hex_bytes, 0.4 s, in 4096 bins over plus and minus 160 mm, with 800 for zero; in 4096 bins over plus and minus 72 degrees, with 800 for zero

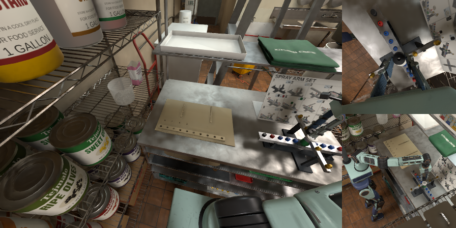R 685 502 344, -1 100 1, 47 0 88, 38. Base. Camera 678, 0 75 66, 100 0 0

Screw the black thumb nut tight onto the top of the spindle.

7EB7FF7FF800800800FFF800800800
